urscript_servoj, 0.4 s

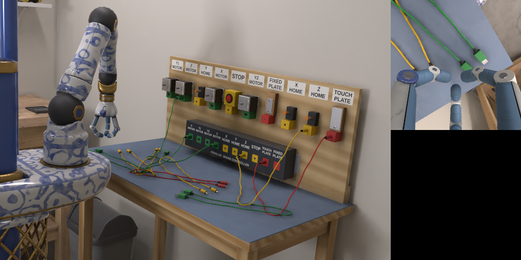R joints -19 28 26 113 -17 43 -54, 379 271 71, -1 0 -100, -33 94 0, 18, tips 0 -16 133, 15 9 133, -15 8 133. Torso joints 577. Base. Camera -687 -1415 582, 66 72 -23, 74 -66 7
servoj([-0.3345, 0.4935, 0.4480, 1.9742, -0.3035, 0.7465, -0.9423])
rq_move(223)
set_thumb([0.000, -0.016, 0.133])
set_index([0.015, 0.009, 0.133])
set_middle([-0.015, 0.008, 0.133])
set_torso([0.577])
set_base([0.000, 0.000, 0.0000])

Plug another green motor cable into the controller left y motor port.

servoj([-0.3423, 0.5068, 0.4378, 1.9838, -0.3104, 0.7230, -0.9220])
rq_move(222)
set_thumb([0.000, -0.016, 0.132])
set_base([0.000, 0.000, 0.0001])
